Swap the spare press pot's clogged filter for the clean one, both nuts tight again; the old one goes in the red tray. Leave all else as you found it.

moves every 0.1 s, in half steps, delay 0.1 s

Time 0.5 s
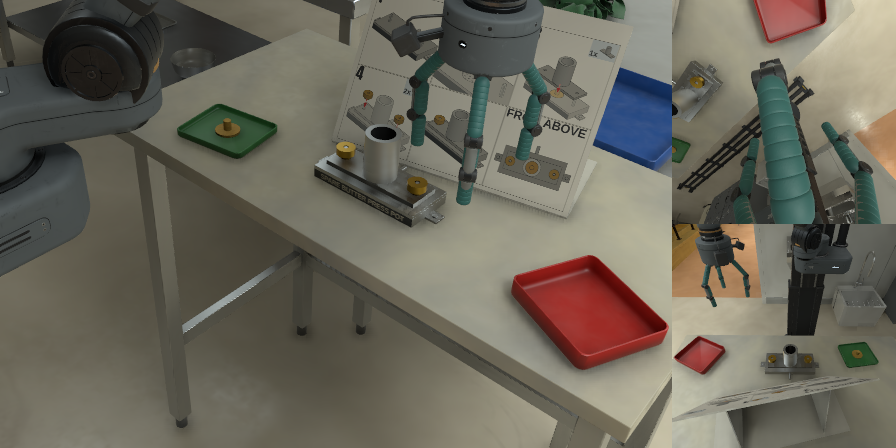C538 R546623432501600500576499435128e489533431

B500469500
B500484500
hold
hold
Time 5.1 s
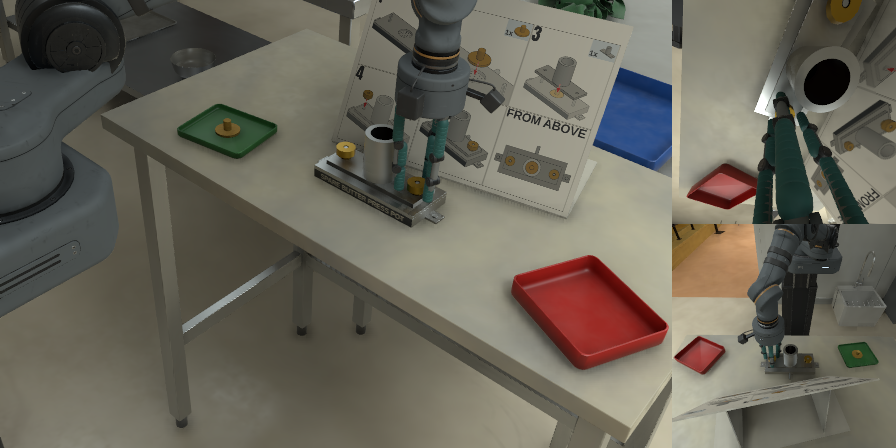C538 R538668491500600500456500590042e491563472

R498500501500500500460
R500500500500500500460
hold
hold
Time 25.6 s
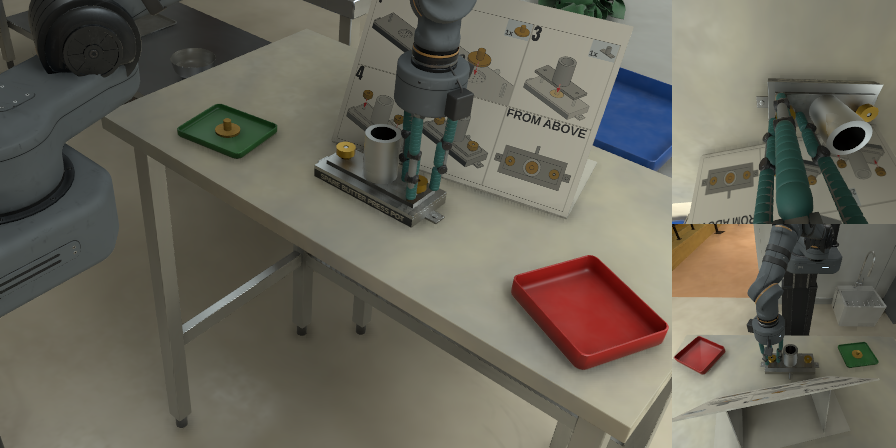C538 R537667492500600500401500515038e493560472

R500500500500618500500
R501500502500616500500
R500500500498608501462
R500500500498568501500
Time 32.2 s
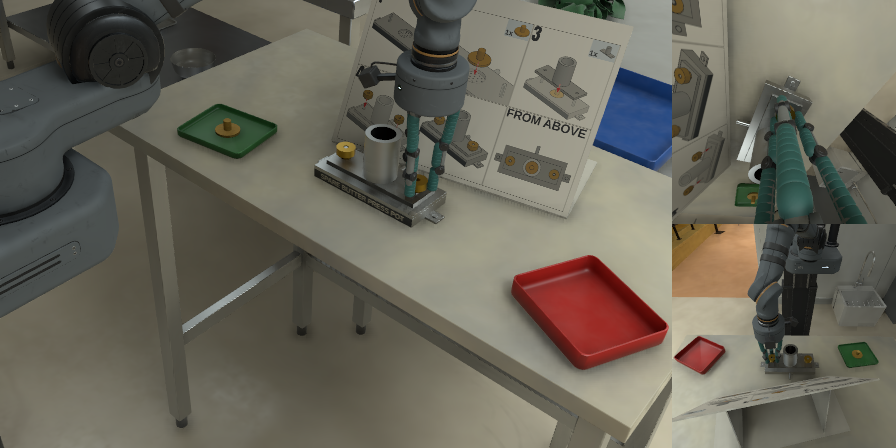C538 R537667492500600500544500410030e497556470

hold
R500500500500492500500
R500500500500452500500
R500498500500408500500
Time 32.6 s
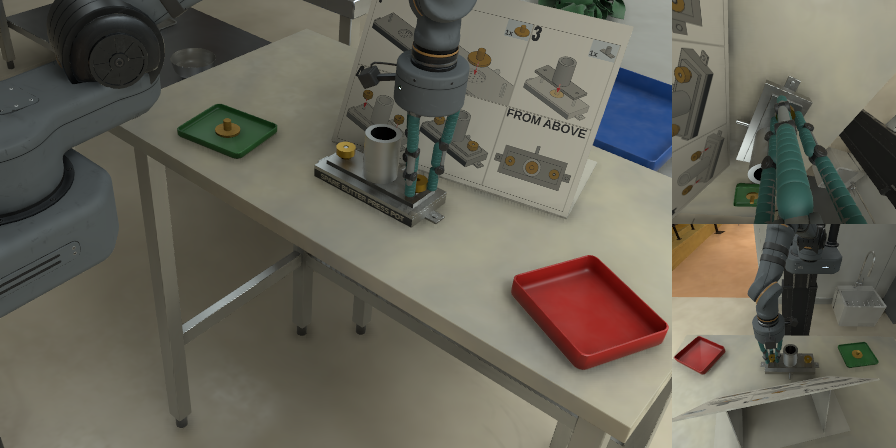C538 R537667492500600500550500413029e497556470

R500498500500388500500
R500498500500384500500
R500496500500384500500
R500496500500384500500
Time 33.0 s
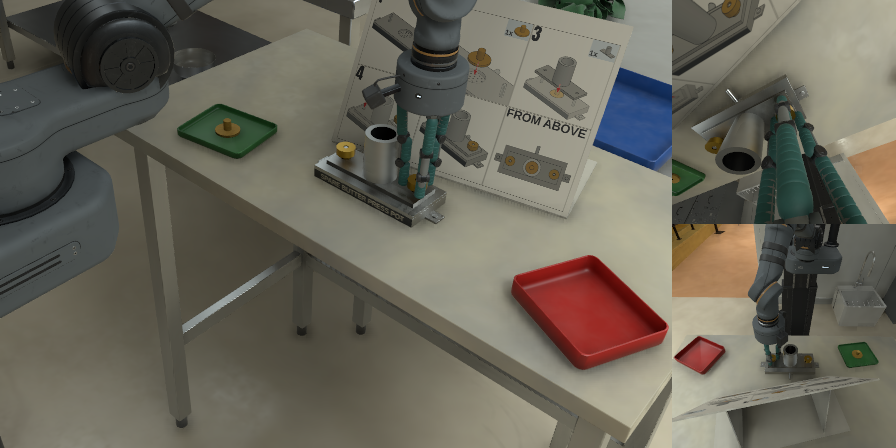C538 R537667492500600500598500478029e499554469

R500496500500384500500
R500494500500382500500
R500494500500384500500
R500494500500384500500
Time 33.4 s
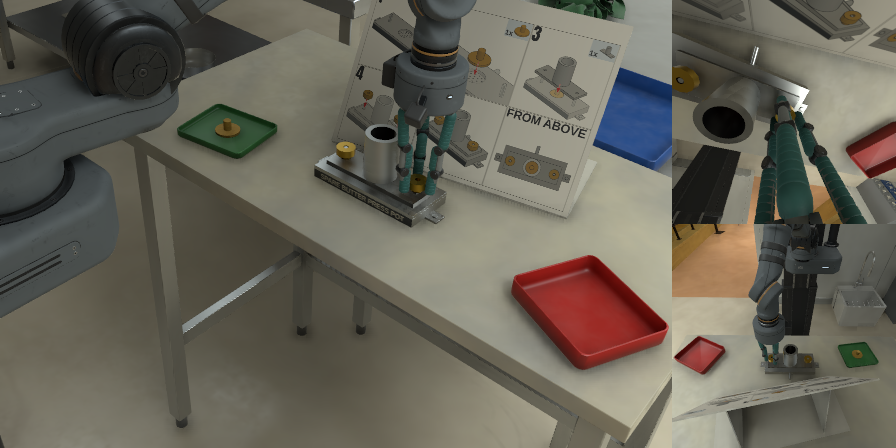C538 R537667492500600500579500561029e500554467

R500492500500384500500
R499492498500392500500
R499496498501432502500
R499502498501476502500
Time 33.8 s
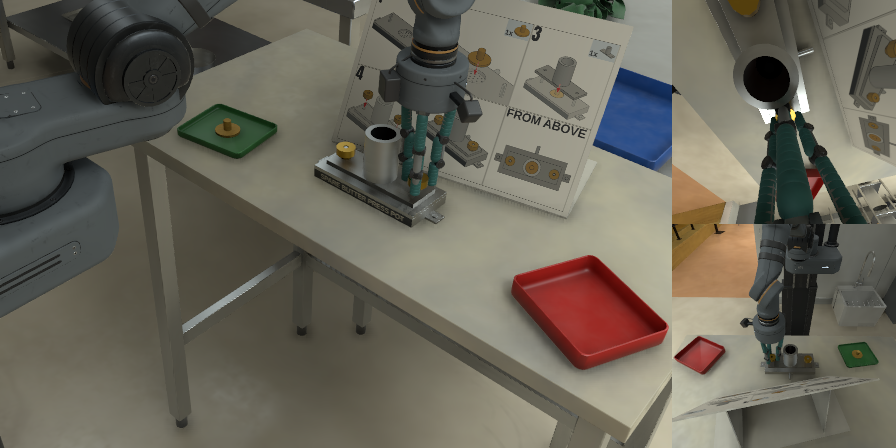C538 R537666492501600500511500599029e501553466

R500502500
hold
R500498500
R500492500
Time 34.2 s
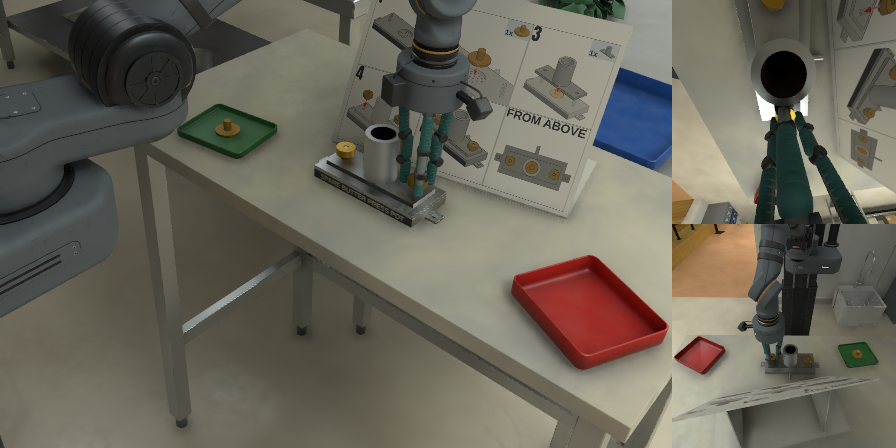C538 R537666492500600500506500600029e501553465

R499484498500506500500
R500476494500528500500
R500470489500556500500
R505474477500584500500
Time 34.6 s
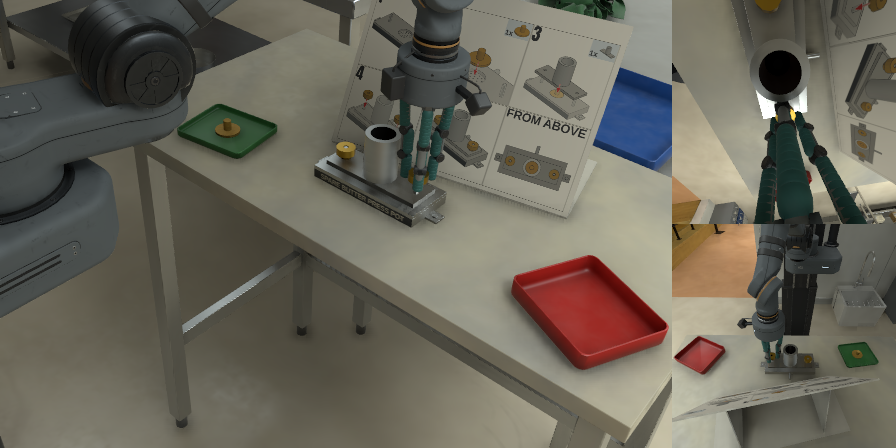C538 R538662491500600500521500598029e499550464

R506488464498602501500
R507508449498610501500
R510524439500612500500
R511534437500610500500
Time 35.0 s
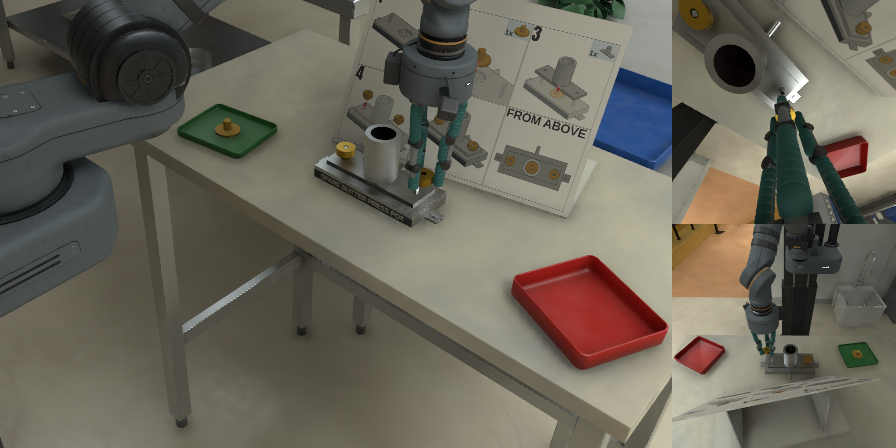C538 R539661482500600500583500556029e501548459

R511542437500610500500
R509546448498612501500
R506546464498610501500
R504536482497592499500
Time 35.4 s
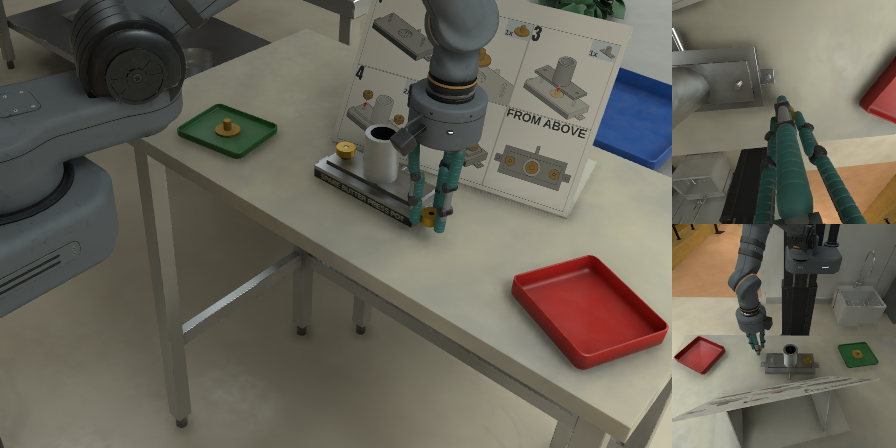C538 R541671470499600500597501476029e506553455

R500526494499572498500
R500514500499540498500e494512508
R500508500
hold
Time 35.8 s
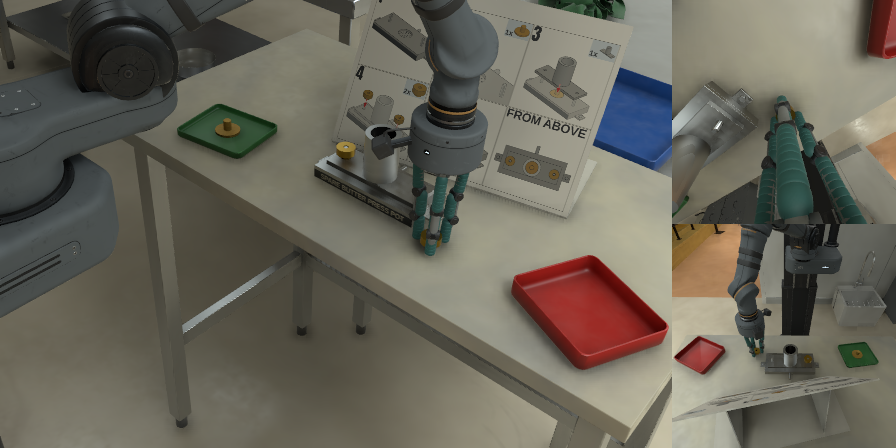C538 R542676468500600500578500437029e506556456

R500502500500500500500
hold
hold
R500502500500500500513
